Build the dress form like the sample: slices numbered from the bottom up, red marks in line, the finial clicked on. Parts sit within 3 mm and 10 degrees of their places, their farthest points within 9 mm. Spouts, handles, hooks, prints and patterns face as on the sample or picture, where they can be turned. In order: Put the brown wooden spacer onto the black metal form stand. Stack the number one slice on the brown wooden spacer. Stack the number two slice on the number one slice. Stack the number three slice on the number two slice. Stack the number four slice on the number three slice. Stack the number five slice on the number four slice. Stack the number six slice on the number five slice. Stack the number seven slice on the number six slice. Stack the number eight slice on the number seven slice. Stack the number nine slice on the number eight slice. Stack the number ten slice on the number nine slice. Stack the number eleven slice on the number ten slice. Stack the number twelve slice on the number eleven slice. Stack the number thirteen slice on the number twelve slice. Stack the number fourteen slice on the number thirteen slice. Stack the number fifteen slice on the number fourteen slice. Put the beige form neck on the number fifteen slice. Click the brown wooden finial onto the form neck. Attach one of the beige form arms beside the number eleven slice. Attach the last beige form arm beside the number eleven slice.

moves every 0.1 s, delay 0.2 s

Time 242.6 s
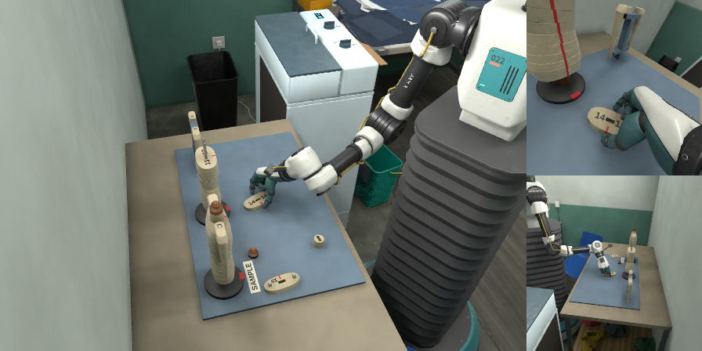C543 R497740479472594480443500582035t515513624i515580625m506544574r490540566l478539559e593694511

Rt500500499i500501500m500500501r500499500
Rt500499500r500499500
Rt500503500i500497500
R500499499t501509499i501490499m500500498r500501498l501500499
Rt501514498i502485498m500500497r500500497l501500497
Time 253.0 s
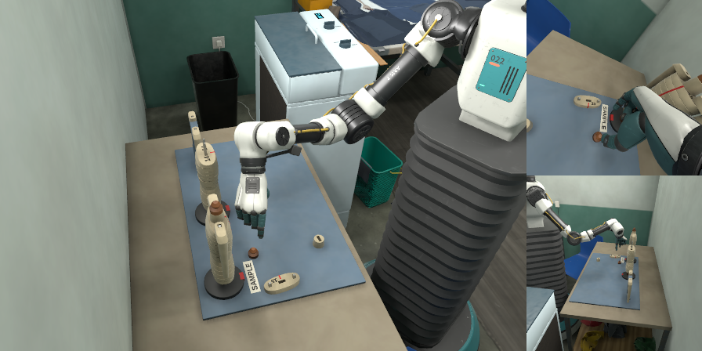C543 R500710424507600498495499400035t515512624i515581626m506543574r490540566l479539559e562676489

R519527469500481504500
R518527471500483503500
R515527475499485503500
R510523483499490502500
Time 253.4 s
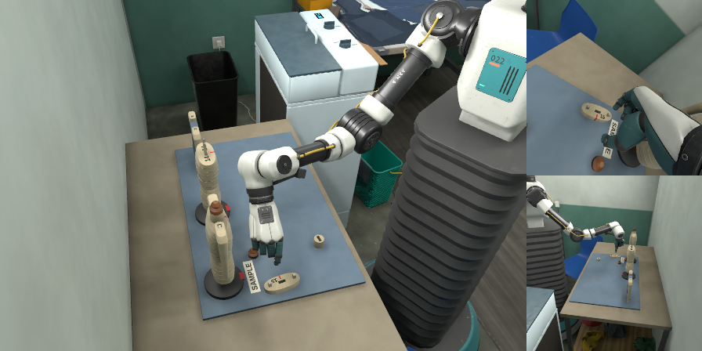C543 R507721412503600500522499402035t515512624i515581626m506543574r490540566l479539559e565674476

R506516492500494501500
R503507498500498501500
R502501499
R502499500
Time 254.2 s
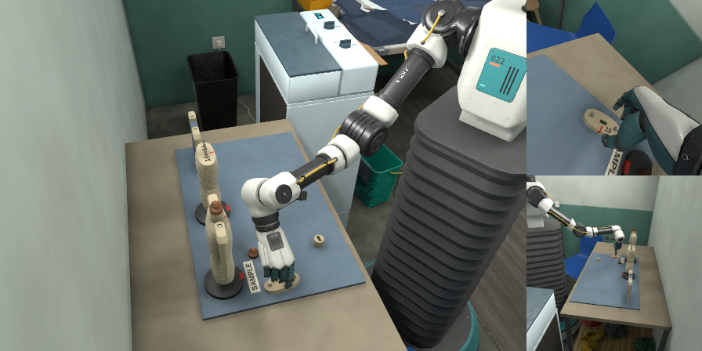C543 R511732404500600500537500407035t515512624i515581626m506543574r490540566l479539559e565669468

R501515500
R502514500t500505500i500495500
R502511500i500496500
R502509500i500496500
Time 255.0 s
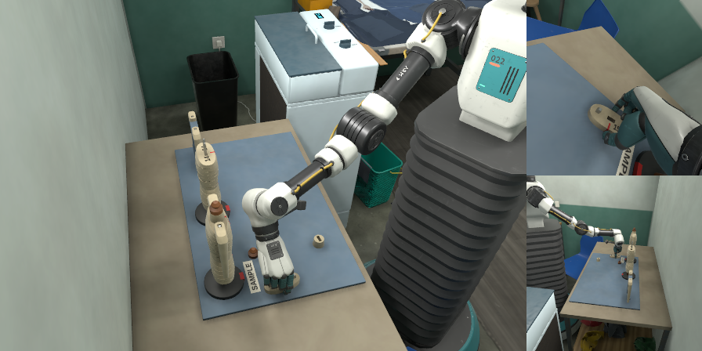C543 R511740404501600500537500407026t515518624i515575626m506543574r490540566l479539559e562665465

Rr501500500
Rt500505500i500494500
R501499501
R500500501t500505500i500494500
Ri500495499
Rt500509499i501490498m500500498r499501498l500500498
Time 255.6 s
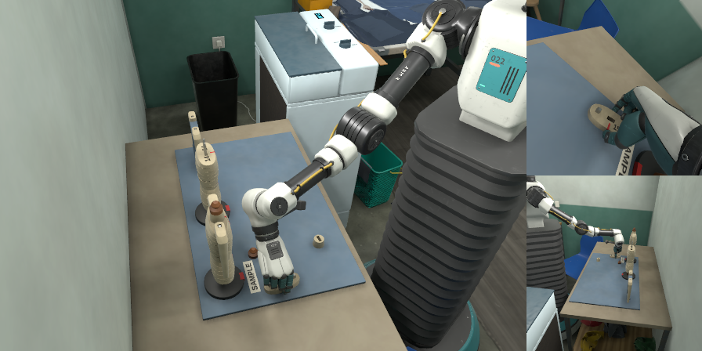C543 R511740404500600500537499407024t515519624i515574626m506543574r491540566l479539559e562665465

Rt501514497i502485496m500500497r500500497
R501495501m500500497r500500497l501500497
R501487501t501515497i502484497m500500497r500500497
R500478503500503500500m500500497r500500497l501501498
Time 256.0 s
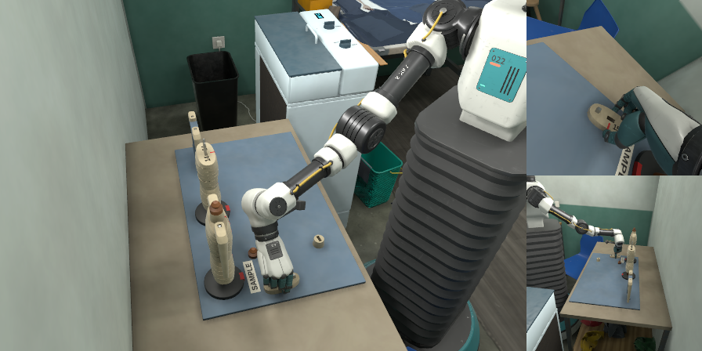C543 R511740404500600500537499407023t515520624i515572625m506543571r490540564l479539558e561663464

R498473507500506500500i501485497m500500497r500500497l500500498
R495470513500509501500
R492468517500512501500m500500497r500500497l500500498
R489466522500516500500
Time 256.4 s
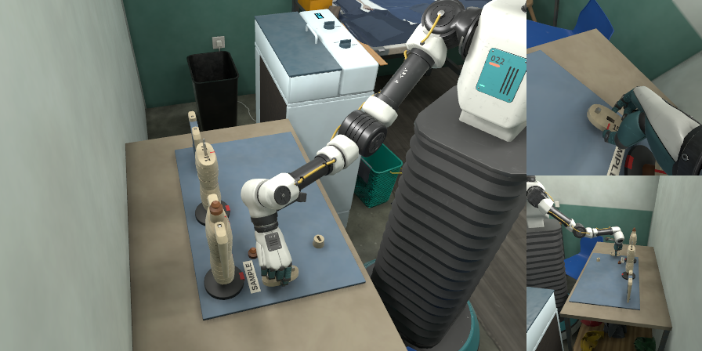C543 R510732406500600500532500405023t515520624i515572626m506543568r490540560l479540555e565670469

R487466524500518500500m500500497r500501497l500501498
R484465526500520501500
R484465526500520501500
R484465526500520500500t500516497m500501499r499501499l500501499
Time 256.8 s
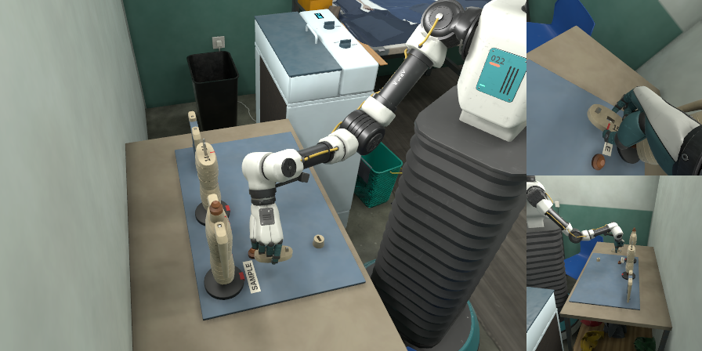C543 R505720415499600500511500401023t515520624i515572626m506543565r491541558l479540553e566677479

R483465526500520500500
R482464525500520500500
R482463525501520501500m500501499r500502499l500501499
R482462524501520501500
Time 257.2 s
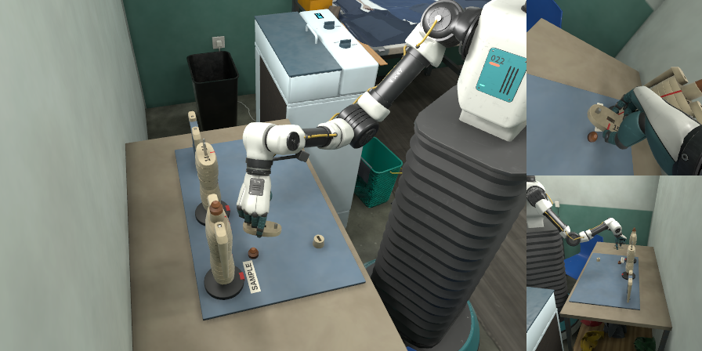C543 R497706425499600500483500401023t515520624i515572626m506544563r490541556l478541551e565679489

R483461524500520501500
R483459524500520500500
R483459523501520500500
R482459523501520500500
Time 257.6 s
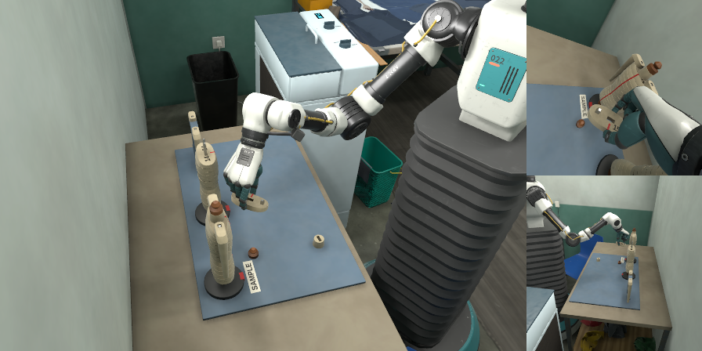C543 R490692435498600500457499410024t514520624i515572626m506545563r490543556l478542551e561677496

R483461523501520501500
R482463524500520501500
R481467524500520500500
R479470525500520500500
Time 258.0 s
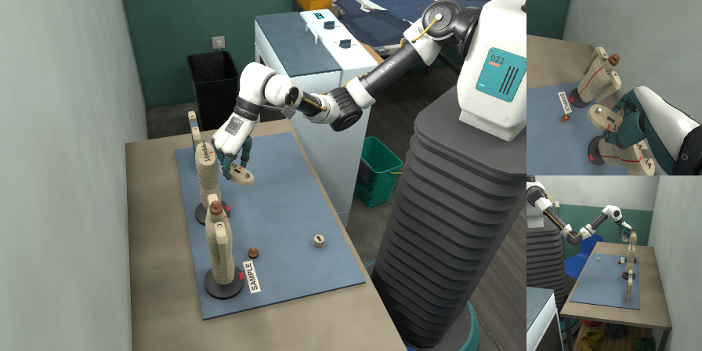C543 R482677444498600502434500425024t514520624i515572626m506545563r490543556l478542551e555672499

R478475526500520500500
R477480528500520500500
R476484528499520500500
R477490528499519500500
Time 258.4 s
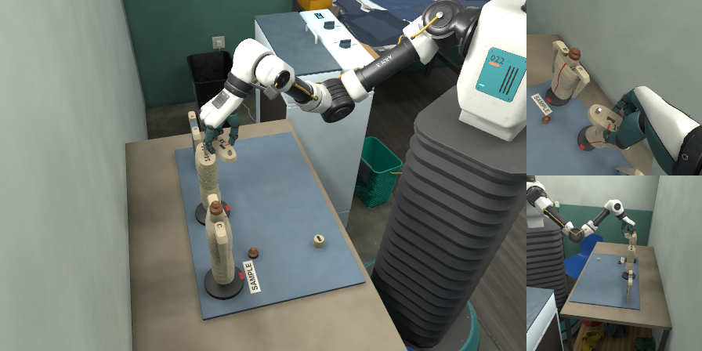C543 R473666454499600502416500446024t514520624i515572626m506545563r490543556l478542551e549666500

R478497526499517500500
R483504520499513500500
R490508512499509500500
R497509505
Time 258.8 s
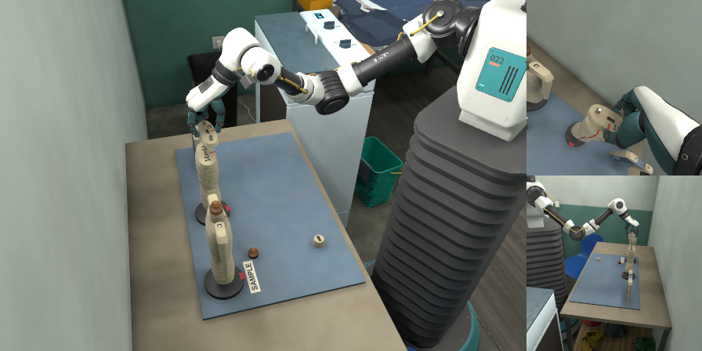C543 R463664465500600500405500468024t514520624i515572626m506545563r490543556l478542551e545661503

hold
hold
R502498500
hold
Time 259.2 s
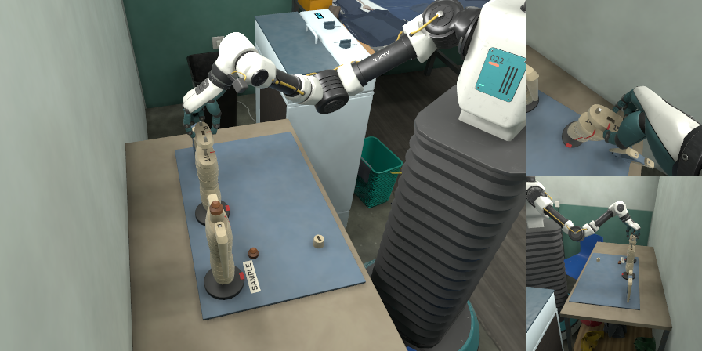C543 R461667467500600499404500474024t514520624i515572626m506545563r490543556l478542551e545661505

hold
R501499500499501501500
R501500501
R501501501499501501500
R502502500
R502504500
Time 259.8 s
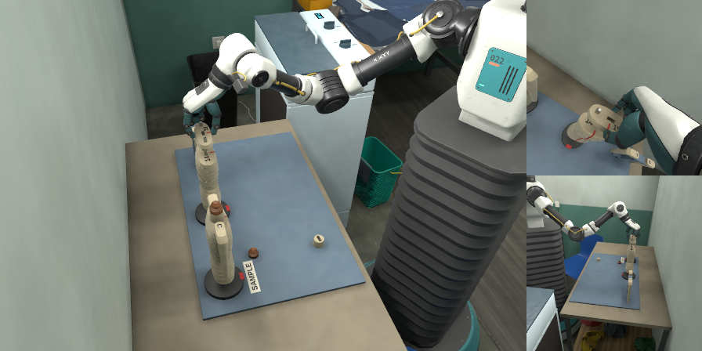C543 R461668467499600499403499475024t514520624i515572626m506545563r490543556l478542551e546662505

R502505500
R501505500
R501504500
R502504499
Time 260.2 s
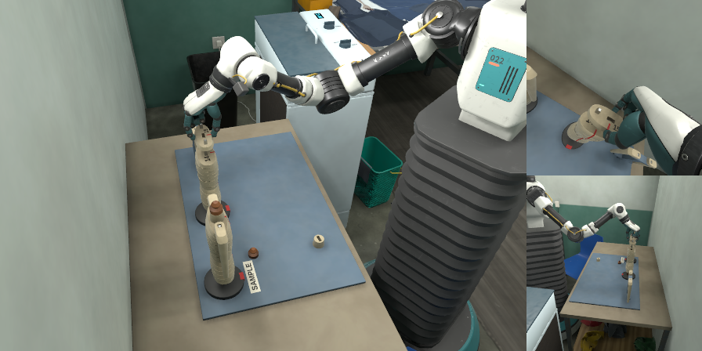C543 R461670467499600498403499475024t514520624i515572626m506545563r490543556l478542551e547663506

R502504500
R502503500
hold
hold
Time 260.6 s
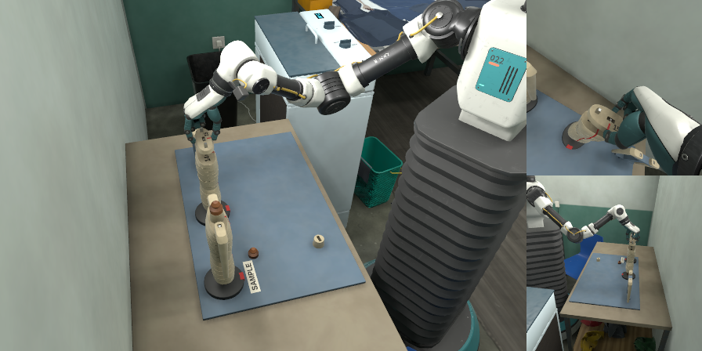C543 R461672467499600498403499475024t514520624i515572626m506545563r490543556l478542551e547664507

hold
R502504500
R502509500499500500500
R501509501496500500500
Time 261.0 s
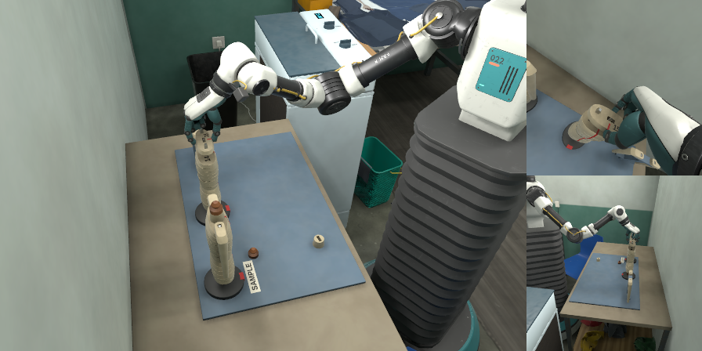C543 R461673467499600498403499475024t514520624i515572626m506545563r490543556l478542551e547664507

R501502502493500499500
R501498503488500498500
R501498503486500496500
R501499503487500496500
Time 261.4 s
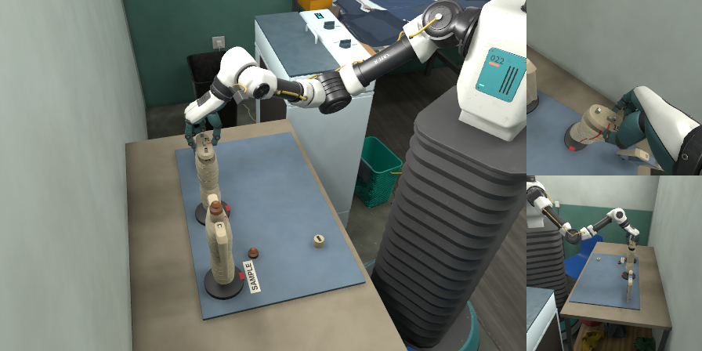C543 R461676467500600493403498475024t515520624i515572626m506545563r490543556l478542551e548665511

R501500502490499497500
R501504501494497499500
R501509501497496500500
R501512500
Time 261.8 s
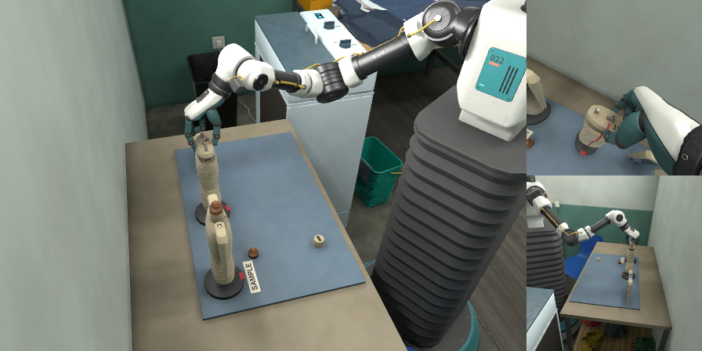C543 R461677467504597477403498475024t515520624i515572626m506545563r490543556l478542551e548663520

R501510500
hold
R502500500
hold
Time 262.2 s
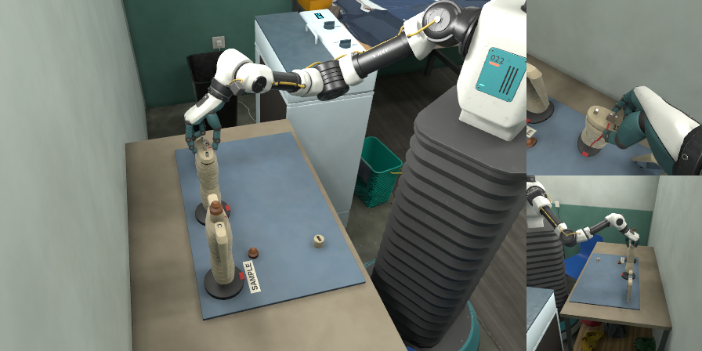C543 R461681468505597475404498471024t515520624i515572626m506545563r490543556l478542551e549663522

hold
R502499500t501512498i501489498
R501497501t500504499i500496499
R500492504t500499500i500501500
R501486506500498500500t500497500i501503500
R507477501501494500500t499495500i500505500
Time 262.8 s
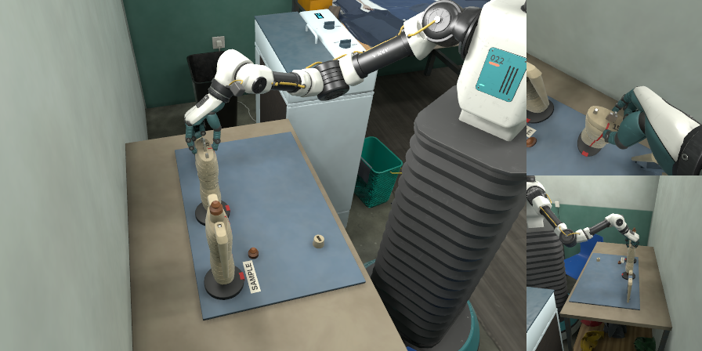C543 R461681468506597475404498471025t515519624i514572626m506545563r490543556l478542551e549663523

R516474490502490500500t500498500i500503500m500499505r500499502l500499501
R527479477503485501500m500499506r500498506l501498505
R537491467503482501500t500502500m500500506r500498504l500498504
R542507467503482501500m500500506r500497504l501498506
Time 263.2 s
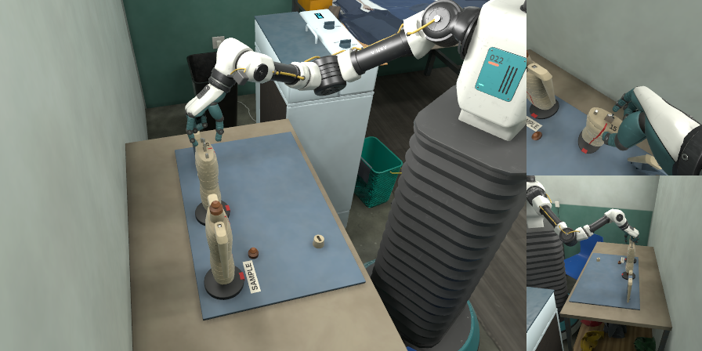C543 R464673467508597477407499463029t515516624i515576626m506544565r490542557l478541551e547660524

R544520472502484501500t500501500m500500505r500499505
R543530480502485501500m500499504l501499504
R542534485501486500500r500501503
R541536487501487500500r500500502l500500501
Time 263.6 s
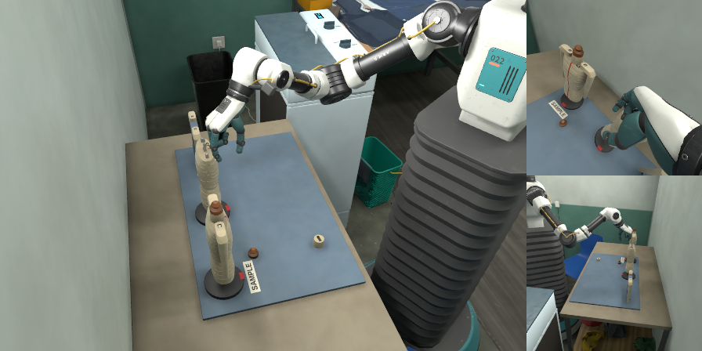C543 R480677455510598483419499442028t515518624i515576626m506544573r490540563l479539558e551666522

R541537487500488500500m500500501r500500501
R542537486500487500500
R542536486501487500500
R542534485501486500500
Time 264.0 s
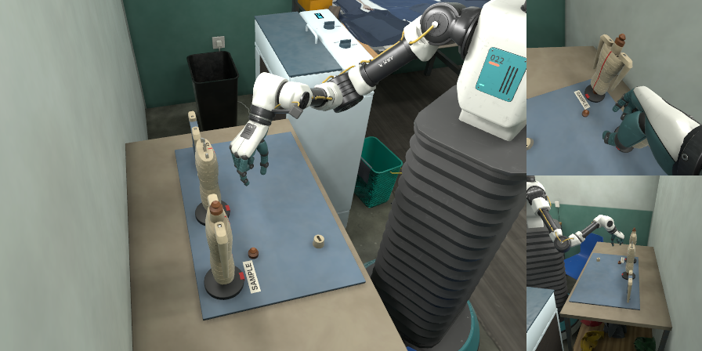C543 R496692450513598486430499428027t515518624i515576626m506543574r490540566l479539559e560675525

R542534485501486500500
R543534485500486500500
R543533485500486500500
R544533486500486500500
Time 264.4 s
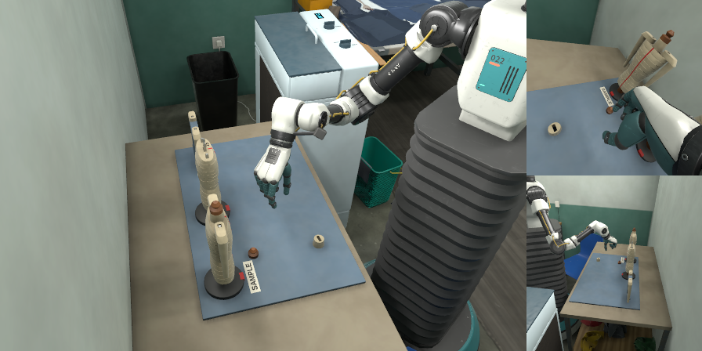C543 R513707445515598490445500416027t515518624i515576626m506543574r490540566l478539559e572684522

R543534487501487500500
R538533489501489500500
R531530491500491500500
R521523494500494500500
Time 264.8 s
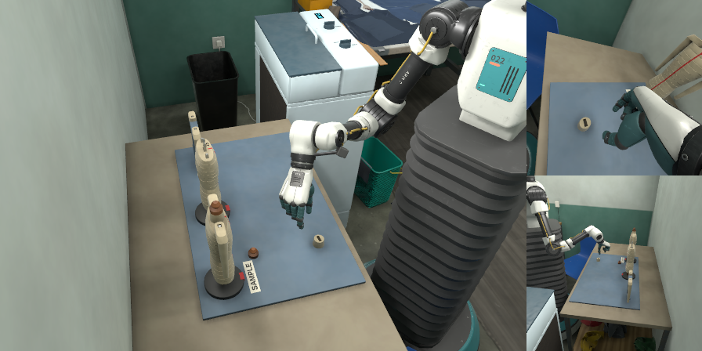C543 R528719440516598493459500409027t515518624i515576626m506543574r490540566l478539559e587692517

R512517497
R504508499
R502503499
hold
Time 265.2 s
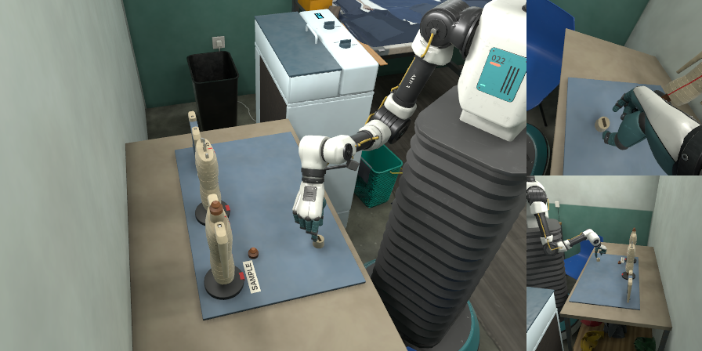C543 R537729438516599495468500405027t515518624i515576626m506543574r490540566l478539559e596695513

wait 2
R501505499
R502511499
R503515499
R503514498t500505500i500494500
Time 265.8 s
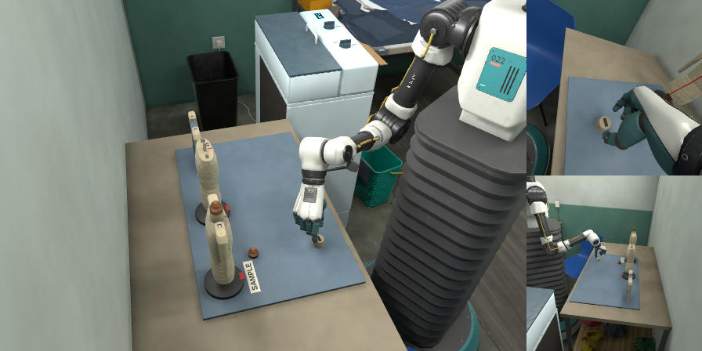C543 R537731438516598495468500405027t515518624i515576626m506543574r490540566l478539559e597695513

R502512498t500504499i500495499m500500499
R502510499t500504500i500496500m500501500
R501505499t501504499i501495499m500500499
Rt500501500i500499500m500500501
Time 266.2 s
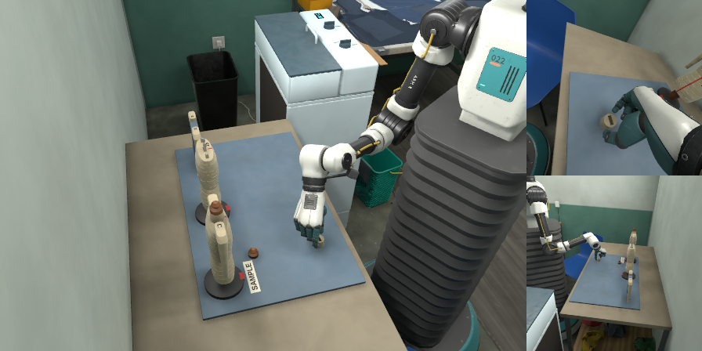C543 R538737437517598495468500405022t515521624i515572625m506543574r490540566l478539559e599695512

R501499499t500504499i500495499m500500499
Rt500498501i500502501m500500501
Rt500503500i500496500m500500499
Rt500501501i500498501m500500501
R500499500t500504500i500495500
Rt500501500i500498500
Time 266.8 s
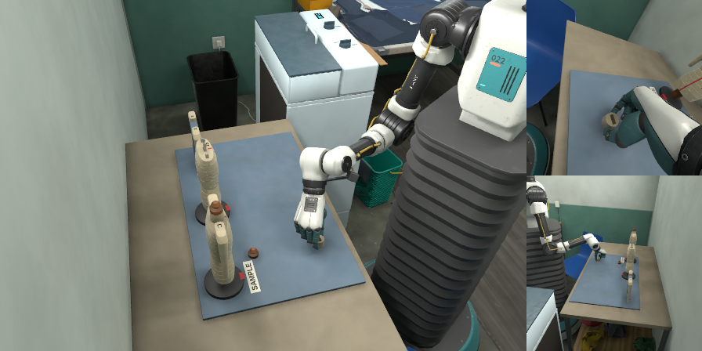C543 R538739437517598495468500405018t515524624i515570625m506543574r490540566l478539559e599695511

R500500500t500507498i501493498m500500499r500500499l500501499
R501499500t501512497i502488496m500500497r500500497l501500497
R500493500t501514497i502487496l501501497
R499484500i502487496m500500497r500500497
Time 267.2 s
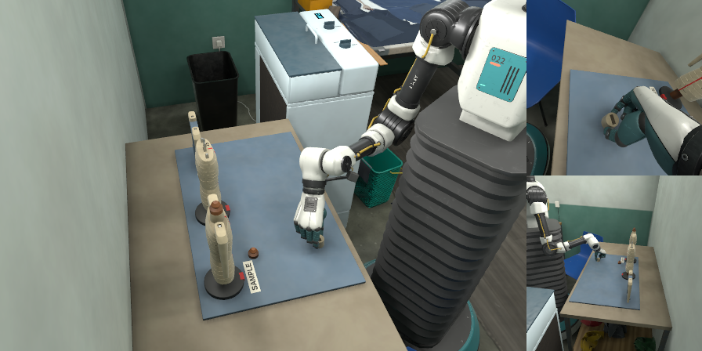C543 R538739437517598495468500405015t515526624i516567625m506543574r490540565l478539559e599695511

R491473502t501514497i501487497m500500497r500500497l501501498
R482466505m500500497l500500498
R471462508m500500497r500500497l500500498
R464461510
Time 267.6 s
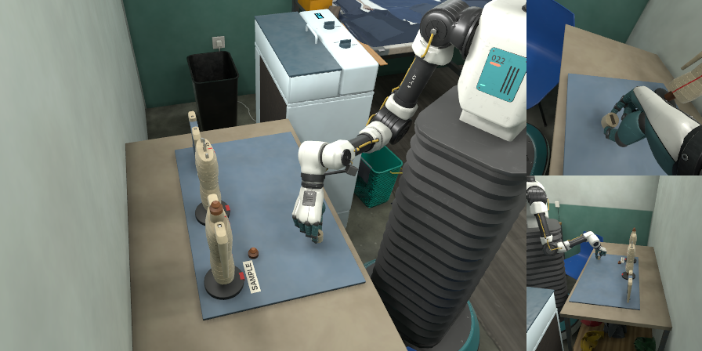C543 R536732438516599495468500405014t515526624i516566625m507543570r490540561l479540555e597695513

R459461512500501500500m500500497r500501497l500501498
R459463512
R459461512500501500500m500500497l500501498
R460461512500501500500r499501498l500501498
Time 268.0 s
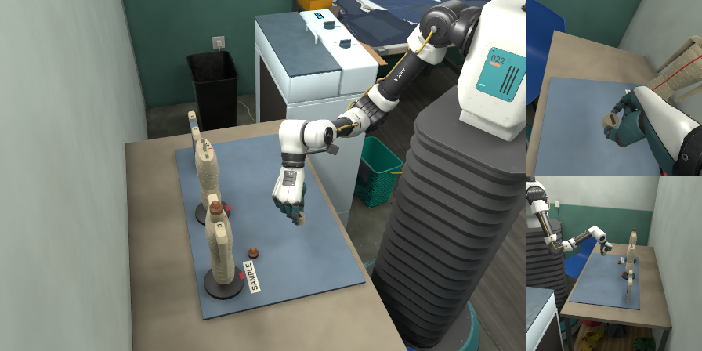C543 R521717443516598495467500406014t515526624i515566625m507544566r490540558l479540553e581689518

R462460513500502500500
R462460513m500501499r500501499
R462459514
R462459515500501501500m500501499r500502499
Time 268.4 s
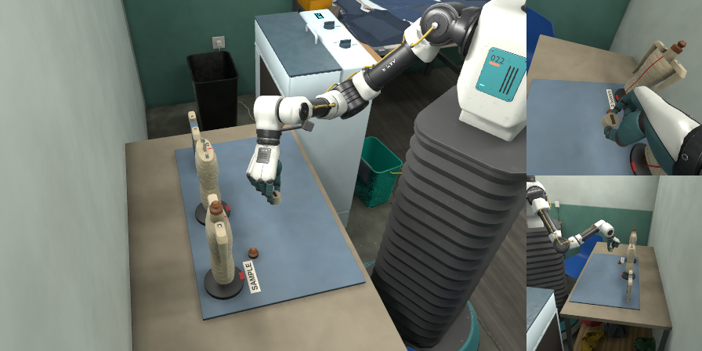C543 R505702448517598494465500406014t515526624i515566625m507544564r490541556l478542551e564679522

R463459516500502501500
R464460516500502500500
R463460517500502500500
R462460517500502500500
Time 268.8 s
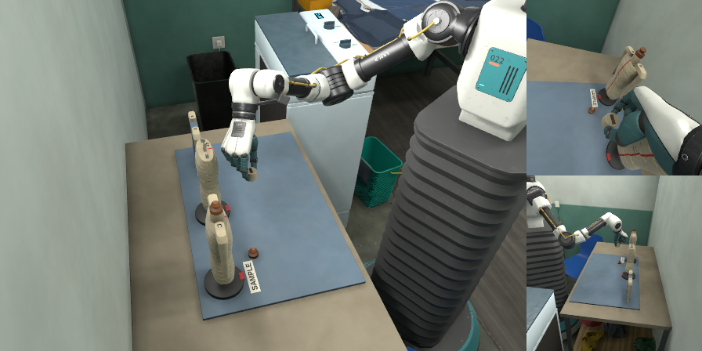C543 R490687454516599494464500407015t515526624i515566625m507545563r490543555l478542551e552667522

R463461517500502500500
R463462518500503501500
R465468518
R468475517500502501500
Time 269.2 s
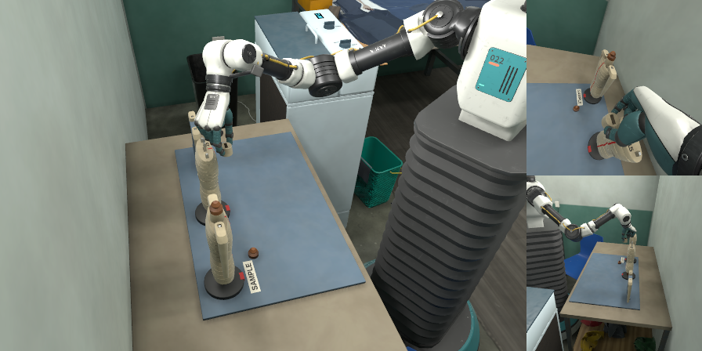C543 R474672460517598493461500408015t515526624i515566625m507545563r490543555l478542551e543656516

R477487512
R487499506501501500500
R496504502501501500500
R500502501
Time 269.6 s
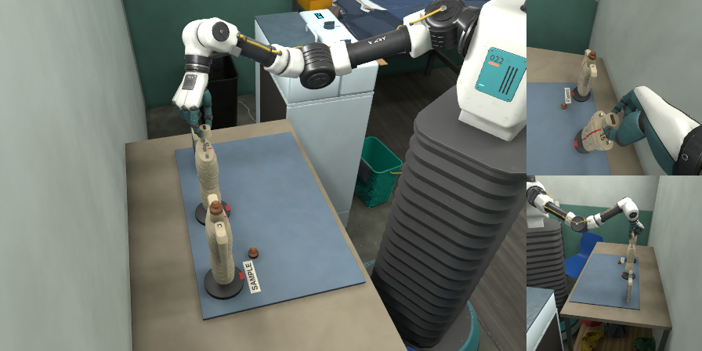C543 R462664466516598492459500409015t515526624i515566625m507545563r490543555l478542551e536644508

hold
hold
hold
hold
hold
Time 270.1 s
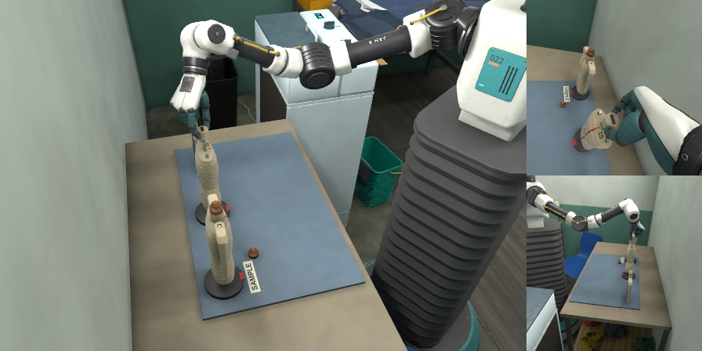C543 R461666467516598493458500409015t515526624i515566625m507545563r490543555l478542551e536643507

R503497500
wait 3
R502498500
R501499500500498499500
R501500499
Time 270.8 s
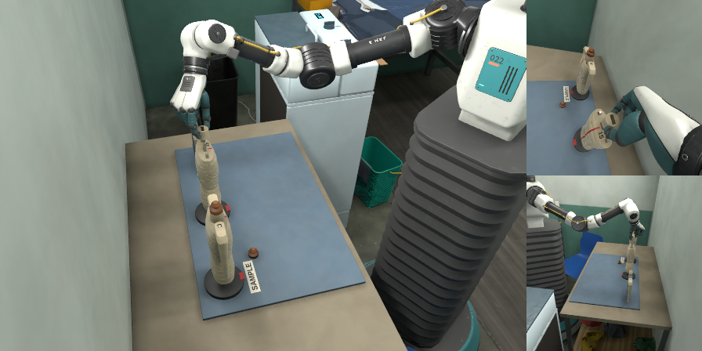C543 R461666467516598493458500409015t515526624i515566625m507545563r490543555l478542551e536643507

R502502499500498499500
R503504499501498499500t500514496i502486496
R503504500
R503504500
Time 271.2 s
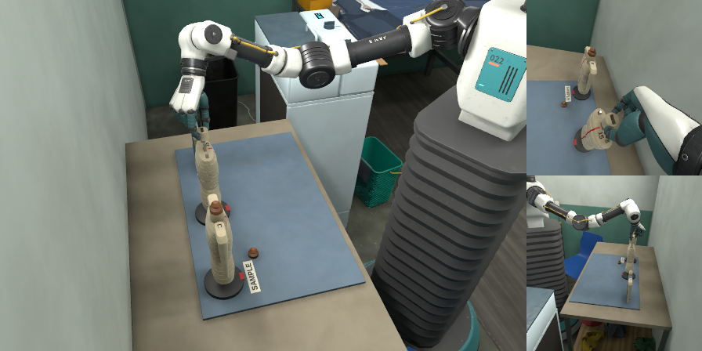C543 R461667467518598493460501408014t515526624i515566625m507545563r490543555l478542551e535641505

R503505500
R502505500
R502504500
R502504500
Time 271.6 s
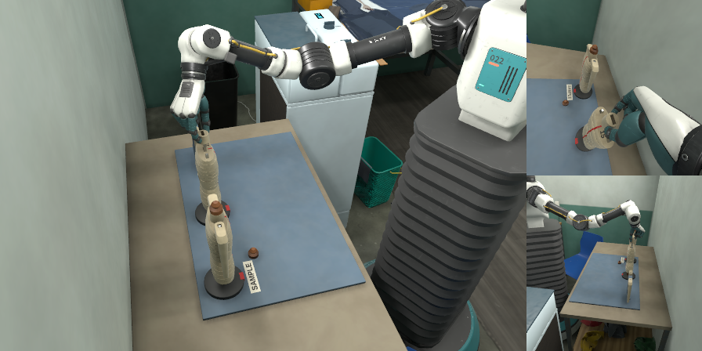C543 R461669467518598494461502408014t515527624i515566625m507545563r490543555l478542551e535641505

R502503500
hold
hold
hold
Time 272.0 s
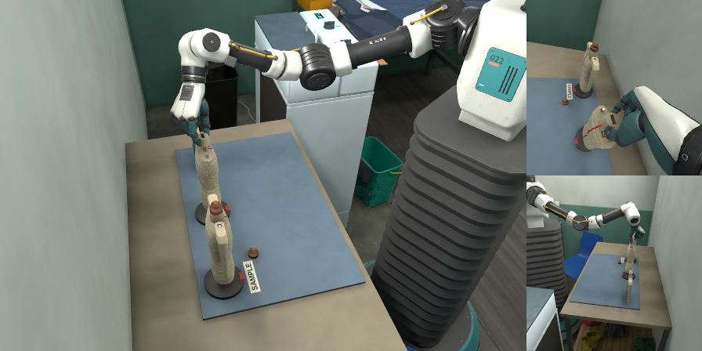C543 R461671466518598494461502408014t515526624i515566625m507545563r490543555l478542551e536642505

R502504500
R502509500
R502511500
R502508500
R502504500
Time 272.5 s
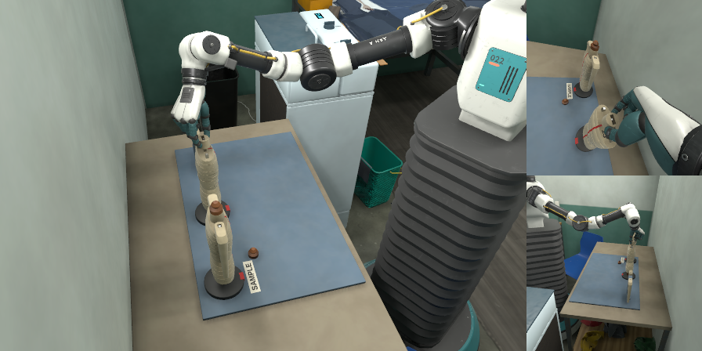C543 R461674466518598494461502408014t515526624i515566625m507545563r490543555l478542551e536643505

hold
hold
R502498500t500510497i501490497
R501496500t500504499i500497499
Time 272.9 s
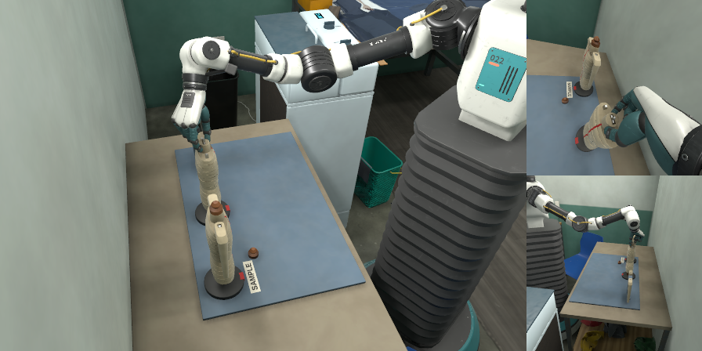C543 R461676466518598494461502408015t515526624i515566625m507545563r490543555l478542551e536644505

R498492502t500499500i500501500
R496487503500501501500t500497500i500503500
R497484500500503502500t500495500i501505500
R503485495500506502500t500493500i500508500m500499505r500498504l500498504
R510490490501508502500m500498507l500499503
